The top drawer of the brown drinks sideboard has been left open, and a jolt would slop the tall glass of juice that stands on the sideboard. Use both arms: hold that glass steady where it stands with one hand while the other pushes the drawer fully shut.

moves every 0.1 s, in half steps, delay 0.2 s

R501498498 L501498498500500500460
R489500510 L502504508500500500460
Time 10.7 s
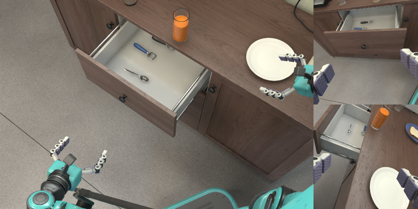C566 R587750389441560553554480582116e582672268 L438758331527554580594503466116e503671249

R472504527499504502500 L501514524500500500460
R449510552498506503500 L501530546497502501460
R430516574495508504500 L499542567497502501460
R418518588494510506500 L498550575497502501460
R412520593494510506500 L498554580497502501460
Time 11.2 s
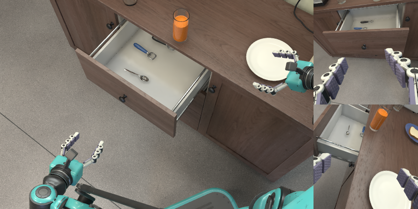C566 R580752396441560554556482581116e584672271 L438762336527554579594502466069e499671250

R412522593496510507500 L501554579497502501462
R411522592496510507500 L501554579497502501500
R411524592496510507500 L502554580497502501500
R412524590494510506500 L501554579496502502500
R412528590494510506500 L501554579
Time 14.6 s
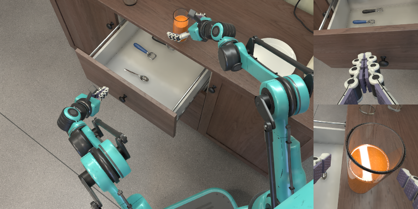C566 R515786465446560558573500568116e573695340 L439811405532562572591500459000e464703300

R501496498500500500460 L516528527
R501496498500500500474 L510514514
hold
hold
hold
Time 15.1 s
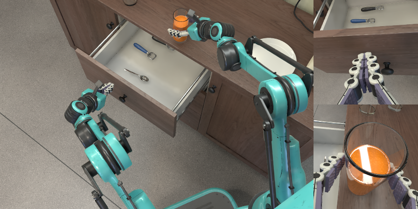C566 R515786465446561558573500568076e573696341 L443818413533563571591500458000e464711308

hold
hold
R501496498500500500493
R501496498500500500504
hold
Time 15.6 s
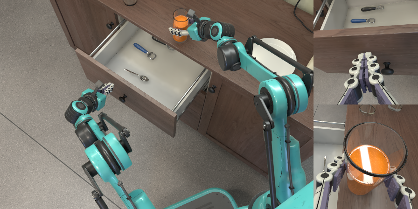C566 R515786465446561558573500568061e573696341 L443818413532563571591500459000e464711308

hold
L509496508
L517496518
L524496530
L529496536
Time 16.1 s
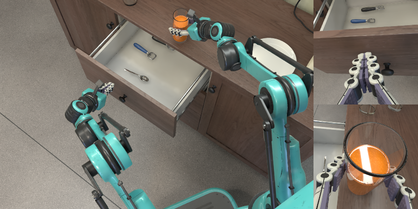C566 R515786465446561558573500568061e573696341 L443818414532563571591500459000e464711308

L535496545
L544496557503500499500
L551496567
R501496498 L556496575504500498500
L561496578
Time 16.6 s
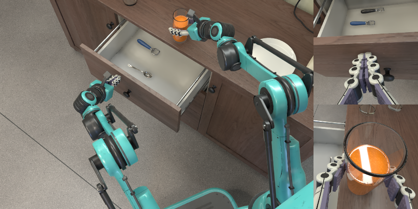C566 R515786465446561558573500568061e573696341 L450818424533562571591500458000e468713312

L561496578
L561496578503500499500
L559496577
L559496577506500499500
L559496577
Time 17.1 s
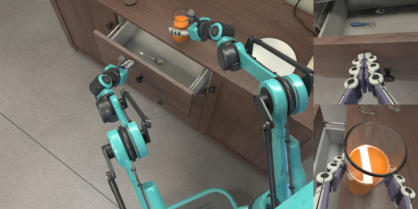C566 R515786465446561558573500568061e573696341 L464818442533561572591500458000e475719319

L557496573
L551496567503500499500
L545496558
L539496550503500499500
L531496540
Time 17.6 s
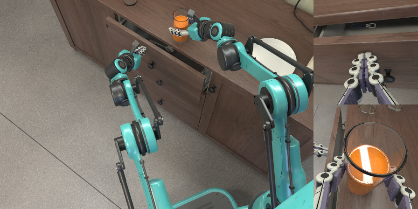C566 R515786465446561558573500568061e573696341 L477818459534559573591500458000e482728326

L527496532
L521496526503500499500
L517494521
L513494516
L510496511
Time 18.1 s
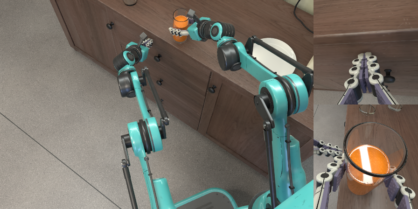C566 R515786465446561558573500568061e573696341 L483818468534558574591500458000e485735329

L506496506
L506496506501498498500
hold
hold
hold
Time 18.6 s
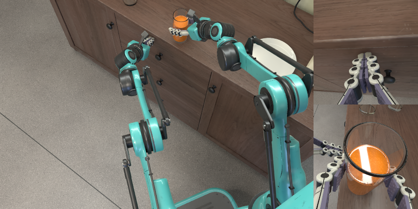C566 R515786465446561558573500568061e573696341 L484818469534558574591500458000e486737330

R501496498500500500540 L496494492
R501496498500500500540 L485488478501500498540
R501496498502500501540 L470480459500500500540
R501494496502500501540 L459470442500500500540
R509486487500500500521 L453462436500500500540
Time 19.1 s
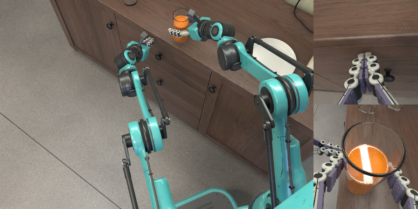C566 R515786465446561558573500568083e573696341 L483818468534558574591500459003e486736330

R518474476 L453458436500500500540
R537454458 L457452441500500500540
R552438443 L460448445500500500540
R561428432 L465450451500500500529
R559428431 L470454459
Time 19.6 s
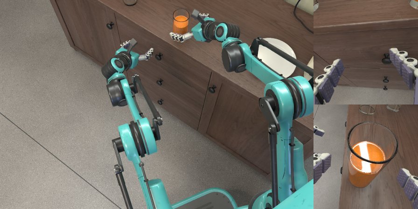C566 R520781460446561558573500568116e575692337 L473809454534558574591500459097e481721323

R550440442 L479464470
R539454456 L484474480
R524472475 L492486487
L496492495
hold
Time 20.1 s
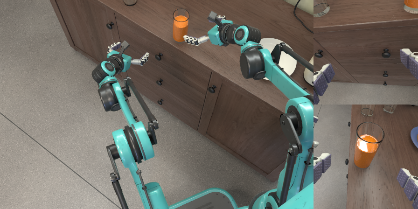C566 R531768447446561558573500568116e582680321 L467801446533558574591500459115e479712317

hold
hold
hold
R499496497
hold
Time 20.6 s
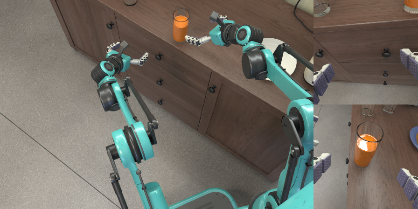C566 R532767447446561558573500568116e582679319 L467801446534558574591500459115e479712316

hold
R499496497
hold
hold
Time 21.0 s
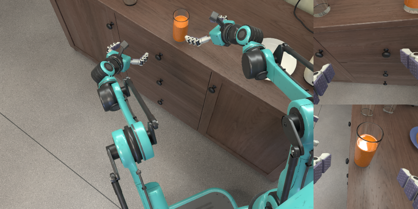C566 R532767447446561558573500568116e582679319 L467801446534558574591500459115e479712316

R499496497
done
